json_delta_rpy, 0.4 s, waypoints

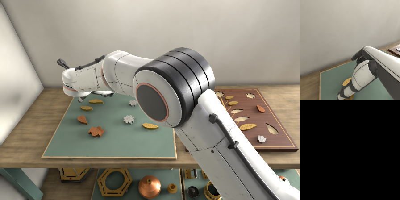R 593 640 71, 29 50 -82, 87 -50 1, 99, tips 22 -15 175, 22 147 177, 9 62 106, -14 57 94, -30 55 85. Base. Camera -35 213 605, 74 19 -65, 22 -97 -4

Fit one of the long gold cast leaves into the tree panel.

{"arm": {"position": {"x": -2.2, "y": 1.0, "z": -3.6}, "rotation": {"roll": -2.2, "pitch": 1.1, "yaw": 3.5}, "grip": 0.54, "thumb": {"thumb_x": -0.8, "thumb_y": 19.6, "thumb_z": 1.3}, "index": {"index_x": -1.0, "index_y": -14.8, "index_z": 1.2}, "middle": {"middle_x": -0.1, "middle_y": -0.6, "middle_z": 0.2}, "ring": {"ring_x": -0.1, "ring_y": 0.0, "ring_z": 0.5}, "little": {"little_x": 0.5, "little_y": 0.0, "little_z": -0.1}}, "base": {"forward": -0.1, "left": 0.1, "turn_left": 0.0}}
